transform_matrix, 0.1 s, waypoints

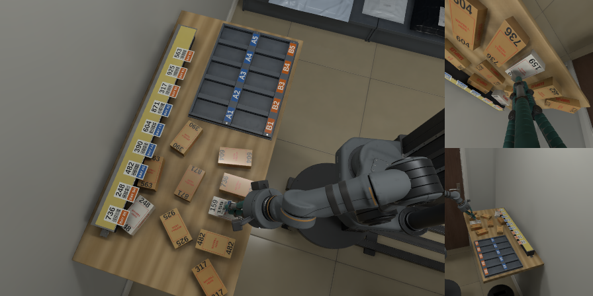R 507 197 21, 50 -10 -86, -84 17 -51, 5. Camera 516 374 1028, 3 -34 -94, -99 -10 0
matrix: -0.202 -0.843 0.498 0.507 -0.979 0.175 -0.101 0.197 -0.002 -0.508 -0.861 0.021; gripper: 0.005

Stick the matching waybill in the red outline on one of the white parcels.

matrix: -0.202 -0.844 0.496 0.504 -0.979 0.175 -0.102 0.197 -0.001 -0.506 -0.862 0.019; gripper: 0.000
